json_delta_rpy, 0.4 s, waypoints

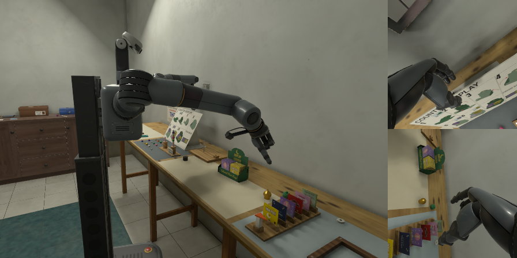R 585 -430 242, 48 -20 -86, 48 88 6, 60, tips 17 -6 123, 28 98 125, 6 44 75, -13 41 66. L 539 667 290, -39 -12 -91, -88 -25 41, 44, tips 17 -17 123, 26 -77 125, 6 -77 124, -15 -77 121. Base. Camera 114 -1160 518, 23 95 -21, 97 -24 2

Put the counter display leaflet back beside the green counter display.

{"right": {"position": {"x": 0.0, "y": 0.1, "z": 0.0}, "grip": 0.62, "thumb": {"thumb_x": 0.1, "thumb_y": 0.0, "thumb_z": 0.0}, "index": {"index_x": 0.1, "index_y": -0.5, "index_z": 0.3}, "middle": {"middle_x": 0.0, "middle_y": 0.2, "middle_z": 0.1}, "ring": {"ring_x": -0.1, "ring_y": 0.0, "ring_z": 0.1}}, "left": {"position": {"x": -16.8, "y": -9.9, "z": -31.9}, "grip": 0.32, "thumb": {"thumb_x": 0.0, "thumb_y": -6.4, "thumb_z": 0.0}, "index": {"index_x": -0.3, "index_y": 7.8, "index_z": 0.0}, "middle": {"middle_x": 0.0, "middle_y": 7.8, "middle_z": 0.0}, "ring": {"ring_x": 0.3, "ring_y": 8.2, "ring_z": 0.0}}}
